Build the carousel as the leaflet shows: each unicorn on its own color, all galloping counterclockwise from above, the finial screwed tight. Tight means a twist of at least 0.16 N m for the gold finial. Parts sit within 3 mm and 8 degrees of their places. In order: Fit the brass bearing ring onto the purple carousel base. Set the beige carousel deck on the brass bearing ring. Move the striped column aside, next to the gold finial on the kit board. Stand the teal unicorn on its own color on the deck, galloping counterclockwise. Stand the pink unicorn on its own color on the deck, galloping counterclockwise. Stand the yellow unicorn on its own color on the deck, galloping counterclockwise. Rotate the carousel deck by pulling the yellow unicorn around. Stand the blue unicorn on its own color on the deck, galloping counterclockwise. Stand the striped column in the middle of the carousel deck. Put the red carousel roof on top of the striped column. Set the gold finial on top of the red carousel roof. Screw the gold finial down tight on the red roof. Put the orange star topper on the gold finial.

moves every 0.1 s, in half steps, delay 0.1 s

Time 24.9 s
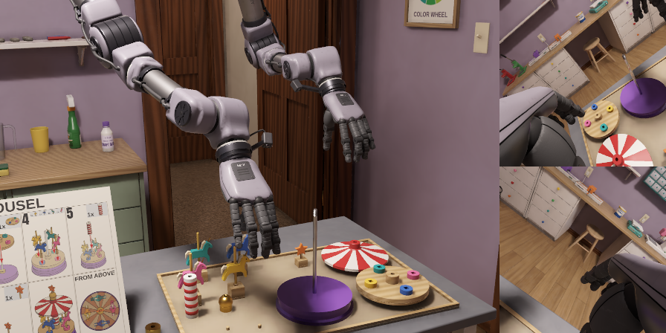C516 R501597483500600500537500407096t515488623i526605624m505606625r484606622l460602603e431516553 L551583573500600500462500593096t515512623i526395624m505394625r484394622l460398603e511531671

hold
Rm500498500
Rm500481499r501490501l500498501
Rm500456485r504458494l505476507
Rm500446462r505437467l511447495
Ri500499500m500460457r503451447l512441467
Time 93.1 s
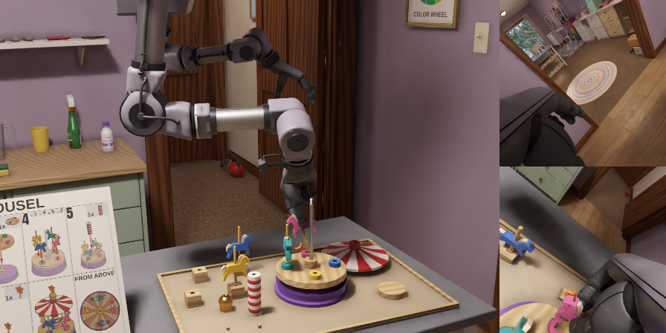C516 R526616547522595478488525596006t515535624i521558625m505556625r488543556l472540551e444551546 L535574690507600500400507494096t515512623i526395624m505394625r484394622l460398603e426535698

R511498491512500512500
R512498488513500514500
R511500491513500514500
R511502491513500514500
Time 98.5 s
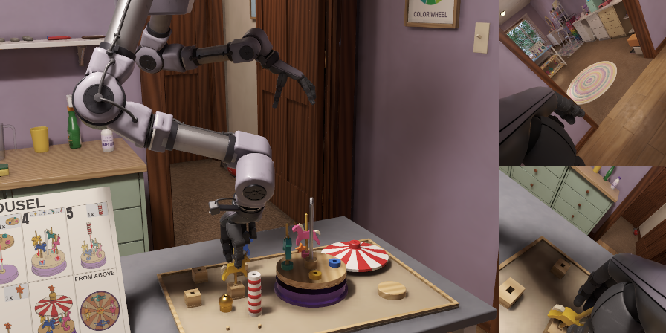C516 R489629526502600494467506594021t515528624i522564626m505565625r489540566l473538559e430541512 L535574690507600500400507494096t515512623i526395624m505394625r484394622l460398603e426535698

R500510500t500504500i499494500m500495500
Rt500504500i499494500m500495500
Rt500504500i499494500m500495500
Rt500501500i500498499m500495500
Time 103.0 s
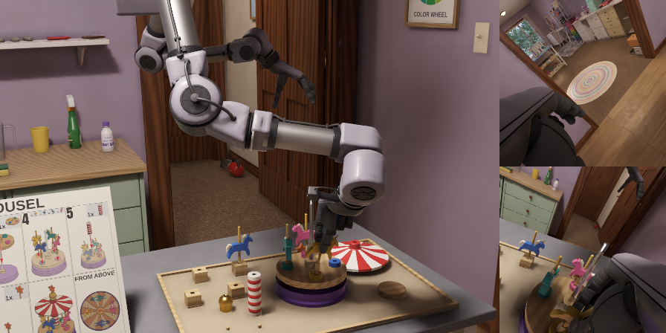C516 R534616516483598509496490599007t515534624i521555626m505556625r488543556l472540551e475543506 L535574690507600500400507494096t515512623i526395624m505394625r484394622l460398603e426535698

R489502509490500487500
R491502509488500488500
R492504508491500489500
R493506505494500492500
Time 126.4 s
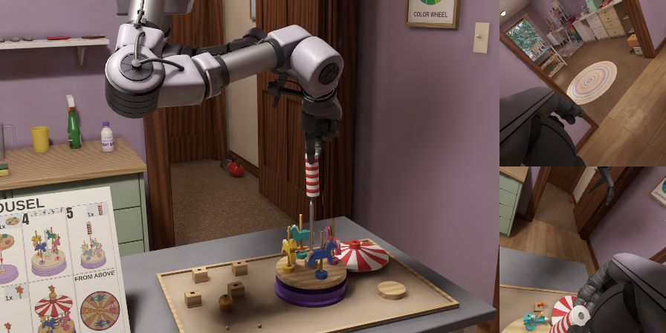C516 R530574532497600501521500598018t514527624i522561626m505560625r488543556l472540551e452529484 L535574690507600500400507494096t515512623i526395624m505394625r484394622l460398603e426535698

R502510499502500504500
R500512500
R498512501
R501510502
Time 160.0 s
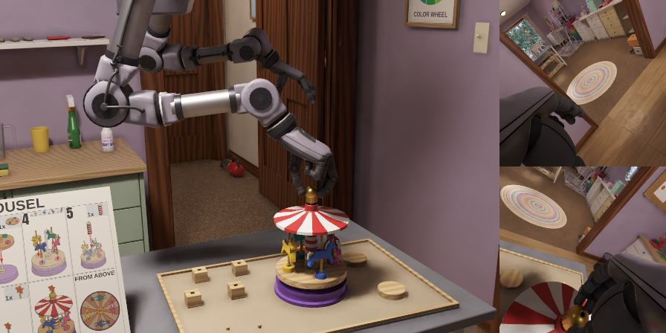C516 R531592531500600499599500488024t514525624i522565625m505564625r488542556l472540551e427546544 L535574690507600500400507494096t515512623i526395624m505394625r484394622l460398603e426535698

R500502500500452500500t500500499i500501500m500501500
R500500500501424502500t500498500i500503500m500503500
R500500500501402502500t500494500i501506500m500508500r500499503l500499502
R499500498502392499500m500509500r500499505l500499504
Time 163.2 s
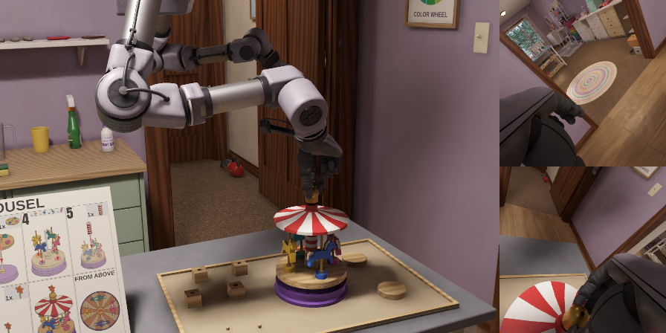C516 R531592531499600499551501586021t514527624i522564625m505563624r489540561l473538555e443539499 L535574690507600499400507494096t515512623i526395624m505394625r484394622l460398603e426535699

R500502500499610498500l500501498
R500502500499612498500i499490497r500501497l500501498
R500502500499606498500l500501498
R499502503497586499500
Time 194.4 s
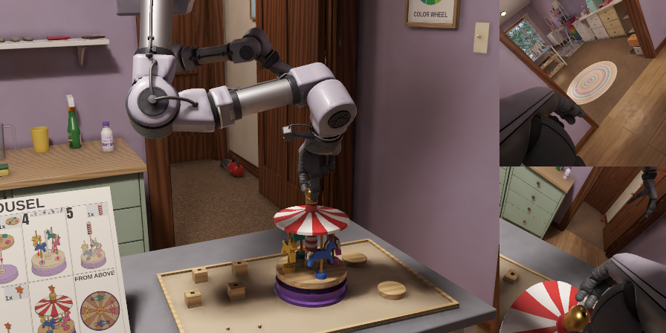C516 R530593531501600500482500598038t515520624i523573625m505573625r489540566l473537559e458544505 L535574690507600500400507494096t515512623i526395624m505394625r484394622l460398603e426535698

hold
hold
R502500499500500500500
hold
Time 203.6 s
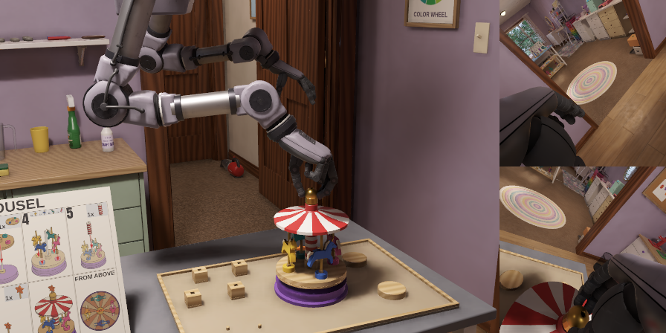C516 R531593531500600500599500487024t514525624i522564625m505563625r488542556l472540551e427546545 L535574690507600500400507494096t515512623i526395624m505394625r484394622l460398603e426535698

R498502501500452500500i500502500
R500502500500424500500t500496500i501505500m500505500
R500500500500402500500t500494500i501507500m500509500r500498505l500499504
R499498498503394501500r500497506l500499505
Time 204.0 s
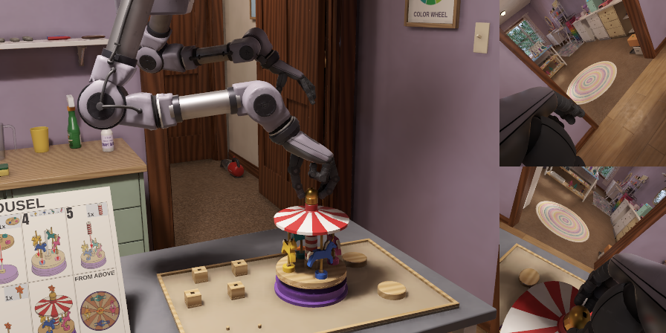C516 R531594532500600499598500522028t514524624i522567625m505566625r488542556l472540551e427545529 L535574690507600500400507494096t515512623i526395624m505394625r484394622l460398603e426535699

R500500500503390501500t501499500m500504500r500498506l500499505
R502500499503392501500r500500505l500499504
R500498500503390501500m500499500l500499504
R501496497503392501500t500501500r500500503
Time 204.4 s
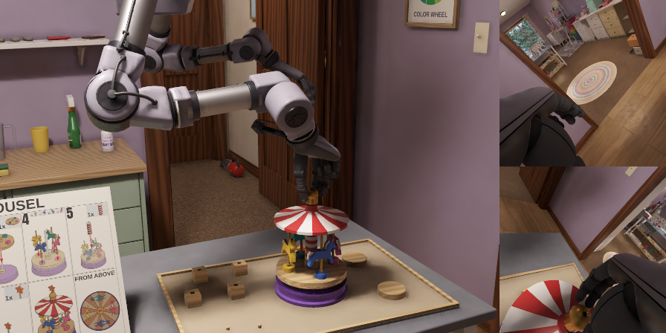C516 R530594532500600499553501585038t515520624i523573625m505574625r489540563l473538557e440540502 L535574690507600500400507494096t515512623i526395624m505394625r484394622l460398603e426535698

R500498500503392501500
R503498501501412502500
R501498502501434502500
R500500500501464502500
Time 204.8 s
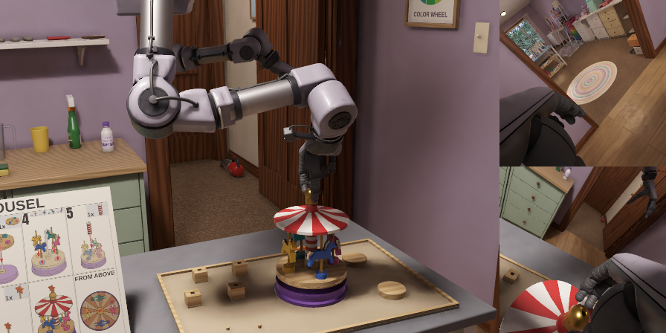C516 R531593531501600500482500598037t515521624i523573625m505573625r489540566l473538559e458544505 L535574690507600500400507494096t515512623i526395624m505394625r484394622l460398603e426535698

hold
hold
hold
R500498500498502501500t500503500i500497500m500497500
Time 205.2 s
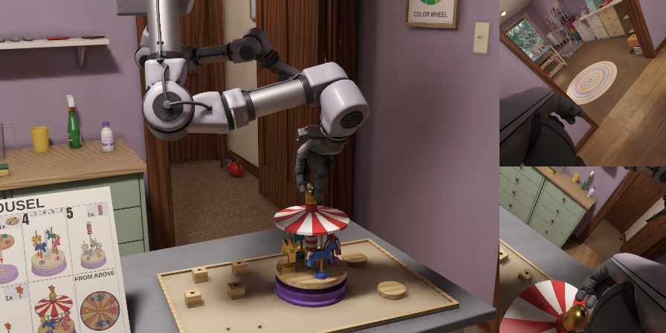C516 R531593531500600501467499594037t515521624i523573625m505573625r489540566l473538559e462546509 L535574690507600500400507494096t515512623i526395624m505394625r484394622l460398603e426535698

Rt500504500i500496500m500496500
R500498500500502500500t500504500i500496500m500496500
R500498500500504500500t500504500i500496500m500496500
Rt500503500i500496500m500496500
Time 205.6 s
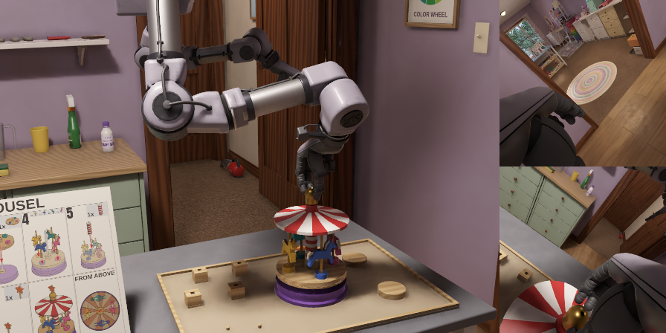C516 R531593531500600500468500595029t515525624i522569625m505568625r489540566l473538559e462546509 L535574690507600500400507494096t515512623i526395624m505394625r484394622l460398603e426535698

R500500500500502500500t500504500i500496500m500496500
R500500500500502500500t500499500i500496500m500496500
R500500500500504500500i500501500m500496500
Ri500501500m500498500
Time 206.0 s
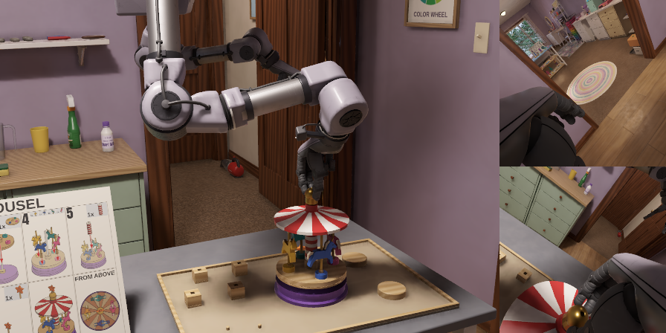C516 R531593531500600500470500596024t515525624i522565626m505564625r489540566l473538559e462545508 L535574690507600500400507494096t515512623i526395624m505394625r484394622l460398603e426535698

R500500500500502500500t501514497i499493498m500495498r500500499l500500499
R500500500500502500500t502525493i499487497m500491496r500500497l500500497
R500502500500504500500t502517496i499492498m500494497
R500502500t502519494i499491497m500492496r500500497l500500498
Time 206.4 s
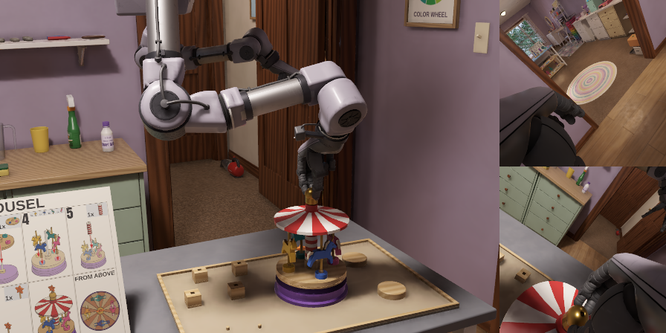C516 R531593531500600500472500596020t514528624i522564625m505563625r489540564l473538557e461545508 L535574690507600500400507494096t515512623i526395624m505394625r484394622l460398603e426535698

R500500500500502500500t503522493i499489496m500490496r500500497l500500498
R500500500500502500500t503525491i499487496m500489495r500500497l500500498
Rt503523492i499488496r500500497l500500498
Rr500501497l500501498
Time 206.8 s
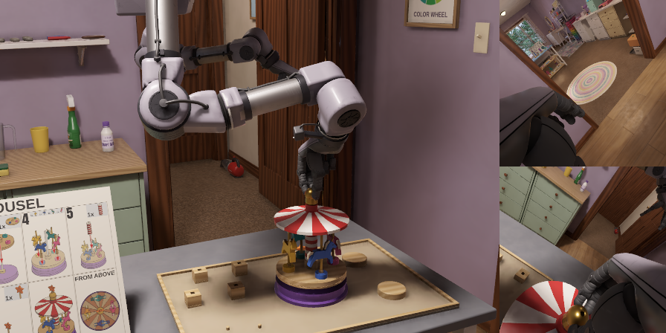C516 R531593531500600500474500597020t514529624i522564625m505563625r489540560l473538555e461545507 L535574690507600500400507494096t515512623i526395624m505394625r484394622l460398603e426535698

Rr500501497l500501498
R500502500500504500500
R500504500500518500500t504523492r500501498l500501498
R500506500500534500500t504524491i499487496
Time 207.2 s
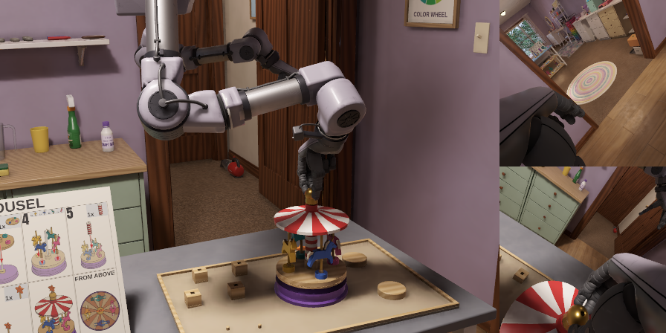C516 R531593531500600500477500597020t514528624i522564625m505563624r488541557l473539552e460545507 L535574690507600500400507494096t515512623i526395624m505394625r484394622l460398603e426535698

R500506500500544500500t504528489i499485495m500488494r500501499l500501499
R500506500500544500500t504531488i499483495m500486494r500501499
R500504500500538500500t504532487i499483494
R500506500500532500500m500486494r500501500
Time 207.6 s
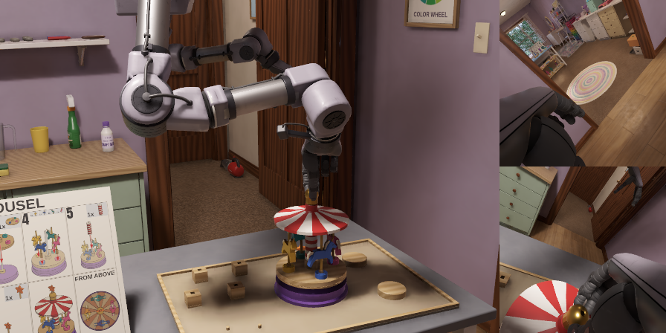C516 R531593531499600500506500600020t515529624i522564625m505562624r488542556l472540551e454542502 L535574690507600500400507494096t515512623i526395624m505394625r484394622l460398603e426535699

R500506500499530498500
R500506500499530498500
R500506500500530500500
R500506500500528500500
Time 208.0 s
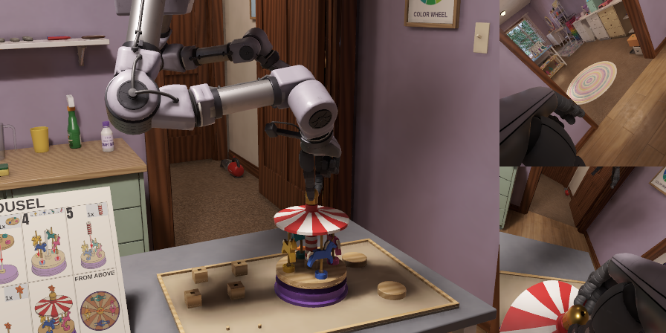C516 R531593531499600500528500596019t514528624i522564625m505562624r488543556l472540551e448540500 L535574690507600500400507494096t515512623i526395624m505394625r484394622l460398603e426535699

R500506500500528500500
R500506500500528500500
R501506502499528498500
R501506502499530498500
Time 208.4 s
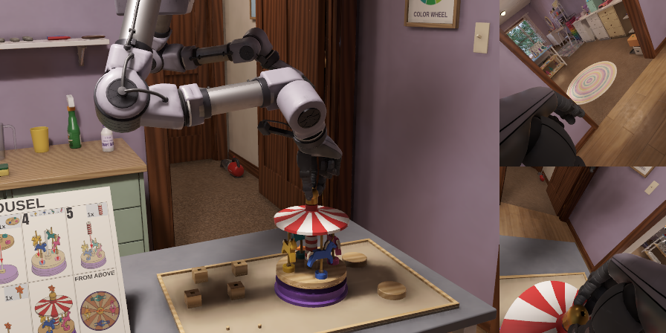C516 R531593531499600500547500588019t514528624i522564625m505562624r488543556l472540551e443539500 L535574690507600500400507494096t515512623i526395624m505394625r484394622l460398603e426535699

R500506500500530500500
R500504500500530500500t505533486
R500506500500528500500
R501506502500528500500
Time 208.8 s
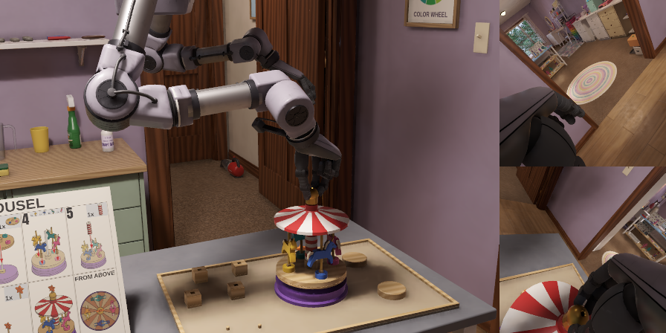C516 R531593531499600500565500576019t514528624i522564625m505562624r488543556l472540551e438539503 L535574690507600500400507494096t515512623i526395624m505394625r484394622l460398603e426535698

R501506502500528500500
R501506502499530498500
R501506502499530498500
R501506502500528500500
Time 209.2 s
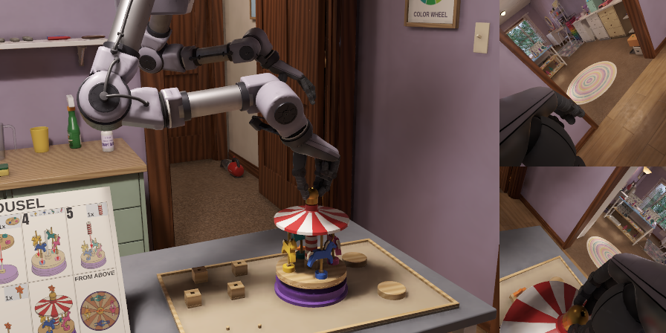C516 R531593531500600500579500561019t514528624i522564625m505562624r488543556l472540551e433540508 L535574690507600500400507494096t515512623i526395624m505394625r484394622l460398603e426535698

R500506500500528500500
R501506502500530500500
R501506502498530501500
R501506502498528501500
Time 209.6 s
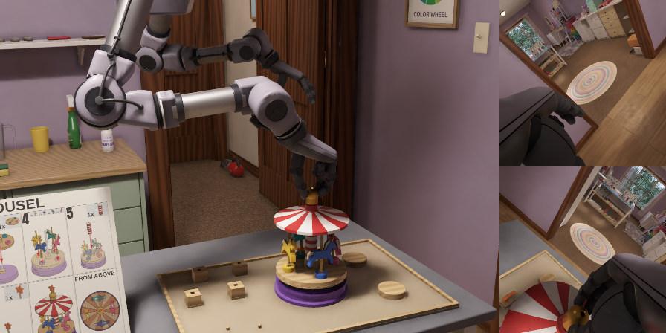C516 R531593531500600500590500543019t514528624i522564625m505562624r488543556l472540551e430542516 L535574690507600500400507494096t515512623i526395624m505394625r484394622l460398603e426535698

R501506502500528500500
R500506500500528500500
R501506502500528500500
R501506502500530500500
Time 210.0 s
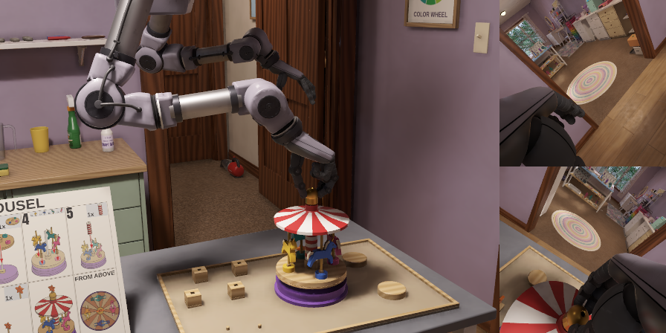C516 R531593531500600500597500524019t514528624i522564625m505562624r488543556l472540551e427544525 L535574690507600500400507494096t515512623i526395624m505394625r484394622l460398603e426535698

R501506502500530500500
R500506500498530501500t507533486m500487494
R500508500498528501500
R500506500500528500500
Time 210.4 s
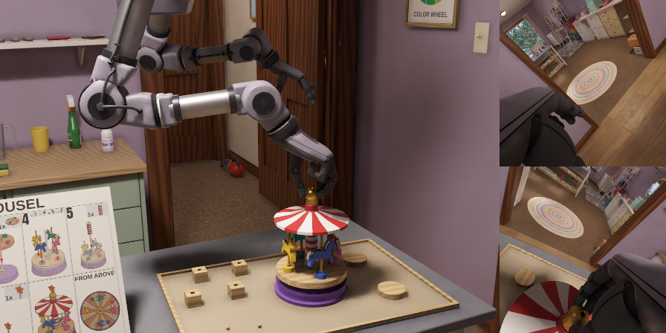C516 R531593531499600500600501503019t513528624i522564625m505562624r488543556l472540551e426546536 L535574690507600500400507494096t515512623i526395624m505394625r484394622l460398603e426535698

R500506500500530500500
R501508502498528501500
R500506500498518501500
R500506500
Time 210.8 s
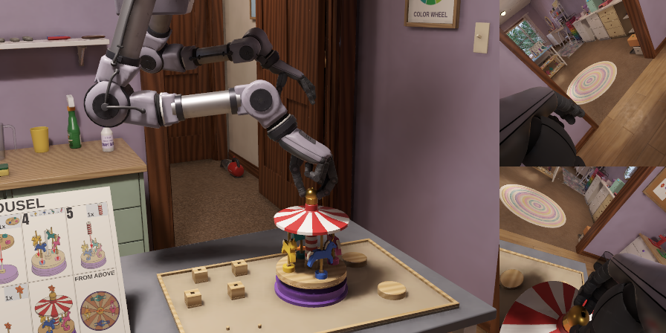C516 R531593531500600500599500484020t512528624i522563625m505563624r488543556l472540551e427546545 L535574690507600500400507494096t515512623i526395624m505394625r484394622l460398603e426535698

R500506500500502500500t510533486
hold
R500500500500500500500
hold
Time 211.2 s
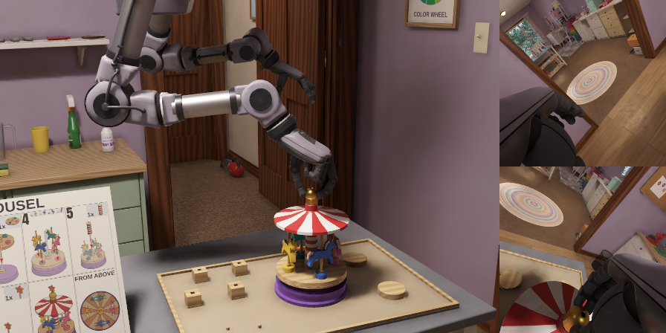C516 R531593531500600500599500483020t512528624i522563625m505563624r488543556l472540551e427546546 L535574690507600500400507494096t515512623i526395624m505394625r484394622l460398603e426535698

hold
hold
R500500500500500500500t511533486m500486494
hold
hold
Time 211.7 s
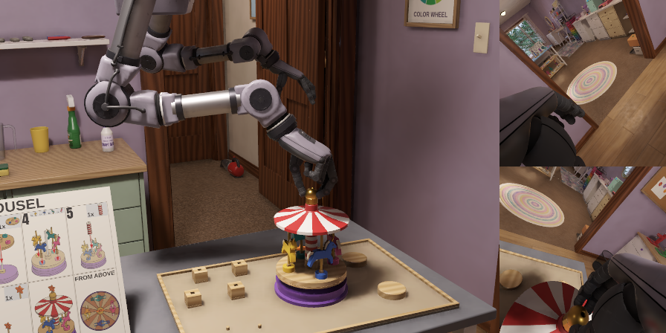C516 R531593531500600500599500484020t514528624i522564625m505563625r488543556l472540551e427546546 L535574690507600500400507494096t515512623i526395624m505394625r484394622l460398603e426535699

hold
Rt509532487m500487494
R501504502500500500500t504516496i499492498m500494498
R501508502500498500500t500499500i500500501m500499500
R500508500500496500500i500501500m500501500
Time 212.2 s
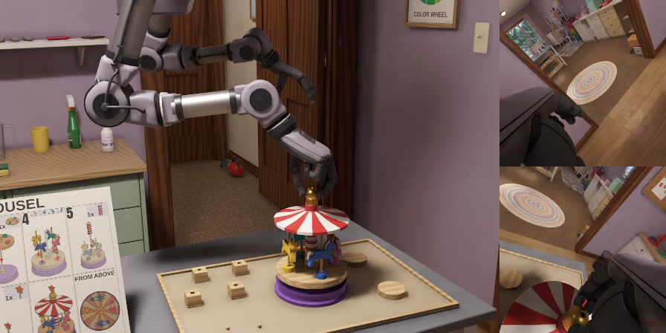C516 R531593531500600500599500485021t513527624i522564625m505563625r488543556l472540551e427546546 L535574690507600500400507494096t515512623i526395624m505394625r484394622l460398603e426535699

R500506500500492500500
R498506501500474500500t501501500i500501500m500501500
R498504501500452500500t501500500i500502500m500502500
R500502500501424502500t501496500i501506500m500506500r500499501l500500501
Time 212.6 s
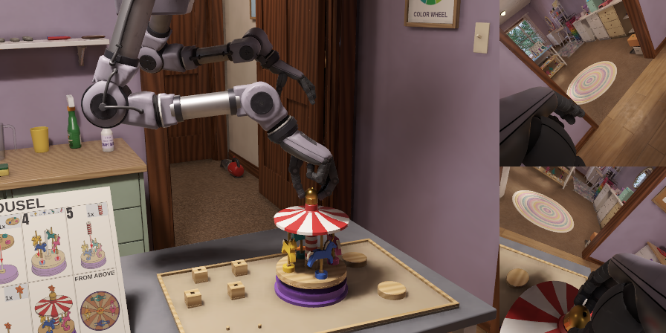C516 R531594531500600500600500499025t514525624i522566625m505564625r488543556l472540551e426546541 L535574690507600500400507494096t515512623i526395624m505394625r484394622l460398603e426535698

R500500500501400502500t501494500i501507500m500509500r500498505l500499504
R501498497502388499500t501495500r500499505l500499504
R499498498503388501500t500499500i500502500m500503500r500499505l500499505
R500498500503388501500r500499505l500499504
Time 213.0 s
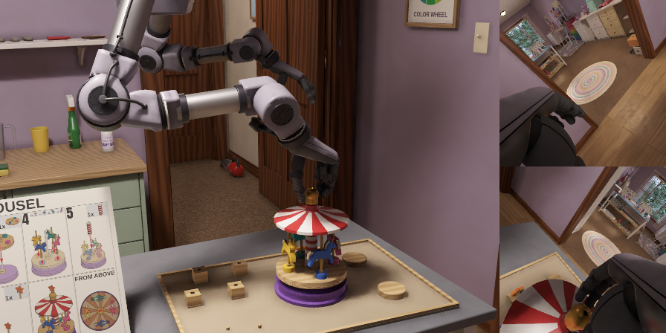C516 R531594531500600499575501567038t515520624i523573625m505573625r488541560l473539555e432542512 L535574690507600500400507494096t515512623i526395624m505394625r484394622l460398603e426535699

R500498500503390501500t500501500r500499505l500499503
R500498500503386501500l500499502
R502498499503392501500
R503498501503410501500
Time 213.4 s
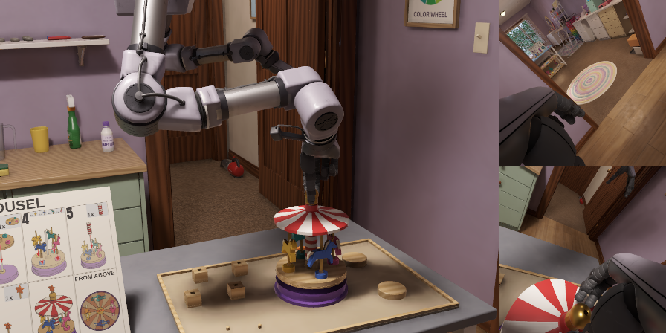C516 R530594531500600499503501600037t515521624i523573625m505573625r489540566l473538559e450541501 L535574690507600500400507494096t515512623i526395624m505394625r484394622l460398603e426535698

R501498502501434502500
R500498500499462503500
hold
hold
